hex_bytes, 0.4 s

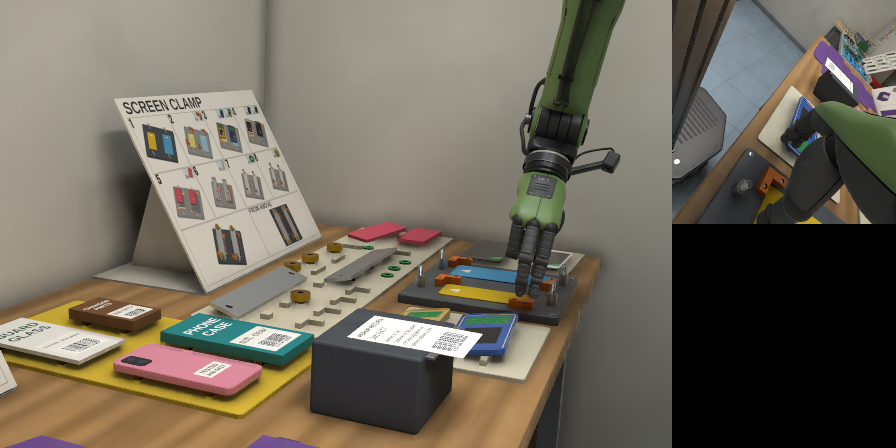R 276 290 1101, -10 99 4, -34 1 -94, 85, tips 15 0 124, 24 98 127, 6 100 125, -10 40 66. Base. Camera 345, 1 20 98, 100 -4 0

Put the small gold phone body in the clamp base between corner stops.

8008008008008008002E380183780E8008188038007F08008008008008008007E8
